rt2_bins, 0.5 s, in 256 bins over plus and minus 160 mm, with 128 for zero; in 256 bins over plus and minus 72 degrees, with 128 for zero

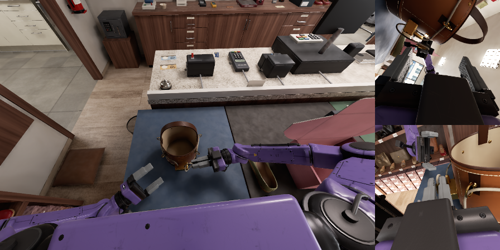R 294 -57 962, -10 99 -11, 99 8 -13, 9. L 267 113 967, 55 -84 2, 34 25 91, 94. Base. Head -6 56. Camera 121 -8 1529, 56 -6 -83, -10 -99 0

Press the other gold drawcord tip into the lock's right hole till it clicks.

0 134 146 120 129 120 110 254 128 128 128 128 128 128 0 128 128 128 128 128
